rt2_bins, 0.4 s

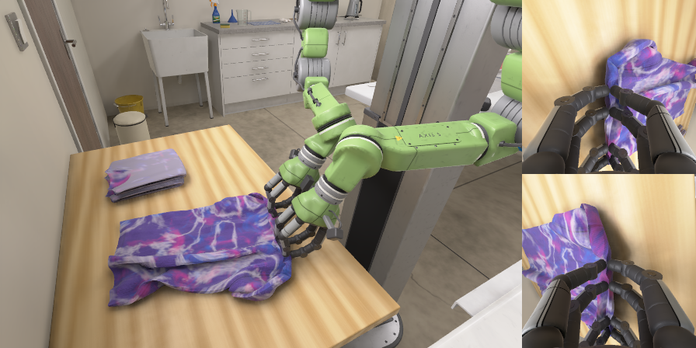R 277 35 44, 45 -7 -89, -88 15 -46, 0, tips 18 -10 145, 18 5 143, -18 6 143, -18 -8 144. L 296 154 43, 44 -7 -89, 88 -15 45, 0, tips 18 8 145, 18 -7 143, -18 -7 144, -18 8 144. Base. Camera 493 528 518, -27 -78 -57, -95 32 1

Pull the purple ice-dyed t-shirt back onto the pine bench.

0 117 129 122 128 133 128 255 128 128 128 128 128 128 128 128 128 128 128 128 118 129 122 130 133 128 255 128 128 128 128 129 128 128 128 128 128 128 128 128 128 128
